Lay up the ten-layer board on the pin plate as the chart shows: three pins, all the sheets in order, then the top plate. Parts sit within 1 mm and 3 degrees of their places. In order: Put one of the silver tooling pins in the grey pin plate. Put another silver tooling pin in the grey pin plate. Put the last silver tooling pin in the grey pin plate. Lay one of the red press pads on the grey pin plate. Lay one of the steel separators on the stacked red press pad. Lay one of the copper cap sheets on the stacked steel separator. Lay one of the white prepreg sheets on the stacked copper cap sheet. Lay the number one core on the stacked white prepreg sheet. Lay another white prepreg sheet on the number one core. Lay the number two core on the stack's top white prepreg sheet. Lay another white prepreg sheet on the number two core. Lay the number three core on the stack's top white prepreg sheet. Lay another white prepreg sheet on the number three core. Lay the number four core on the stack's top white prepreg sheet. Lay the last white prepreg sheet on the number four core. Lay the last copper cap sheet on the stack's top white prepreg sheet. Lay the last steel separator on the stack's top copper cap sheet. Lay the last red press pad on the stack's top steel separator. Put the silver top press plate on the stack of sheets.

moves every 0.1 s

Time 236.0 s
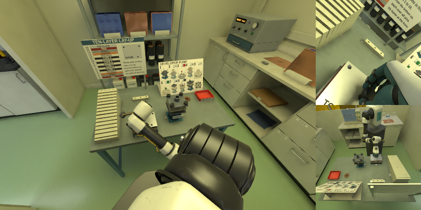C546 R477646363503600504476497597020t515530624i521562625m503567626r487559622l472561609e535633289 E448546

hold
R498497499
R498498498
hold
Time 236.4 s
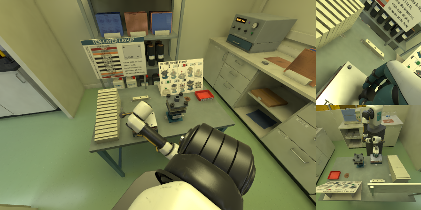C546 R476646363503600504476497597020t515530624i521562625m503567626r487559622l472561609e535633289 E448546

hold
hold
R499499499
R499500499499500500500
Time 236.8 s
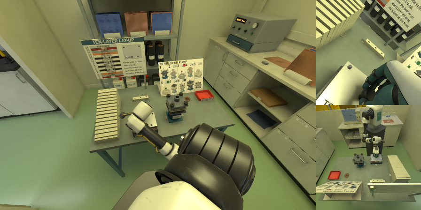C546 R476646363503600504476497597020t515530624i521562625m503567626r487559622l472561609e535633289 E448546

R499501499
R500502499
R500501499
hold
Rt501532487
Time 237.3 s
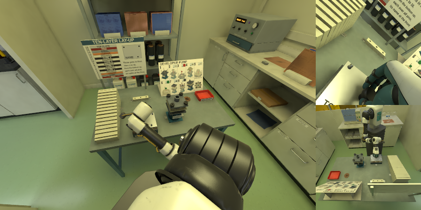C546 R476648363503600503476498597021t515529624i521562625m503567626r487559622l472561609e535633289 E448546

hold
R499499499t500524491i499485494m501487494
Rt500509498i499495499m501495499
Rt500499500i500501500m500501500r500501500l500501500
Rt500497500i500504500m500503500r500504500l500504500
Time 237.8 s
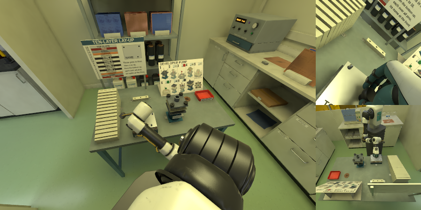C546 R476648363503600503476498597024t515527624i521563625m503569626r487559622l472562609e535633289 E448546

R500500499t500496500i500505500m500505500r500506500l500506500
Rt500484500i500518500m500512500r500519500l500517500
Rt500486500i500516500m501512499
Rt500491500i500510500m501507499r500514500l501513499
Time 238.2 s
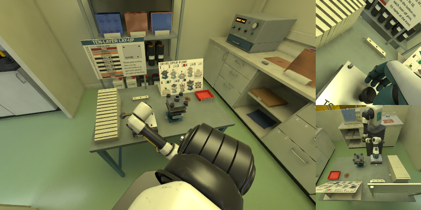C546 R476648363503600503476498597052t515514624i521580625m504581625r487577622l472578610e535633289 E448546

Rm501501500l501506499
hold
R499497499
R499491499
